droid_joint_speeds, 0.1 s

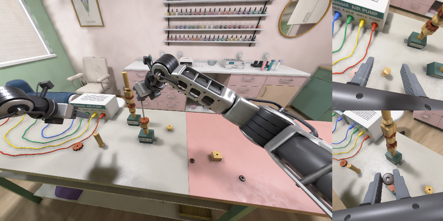R joints 79 0 -65 77 -123 69 21, 542 161 292, 45 54 -71, 77 -63 0, 23. L joints 44 95 -49 118 -112 48 37, 461 430 225, 67 4 -74, 5 -100 0, 54. Torso joints 435. Base. Head 6 36. Camera 127 10 524, 81 9 -58, 11 -99 0

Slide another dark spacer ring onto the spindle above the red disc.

[-0.04, -0.04, -0.03, -0.08, -0.03, -0.07, -0.03, 1.00, 0.00, 0.00, 0.00, -0.02, 0.01, -0.01, -0.02, 0.51, 0.000, 0.000, 0.000, 0.00, 0.00, 0.00]
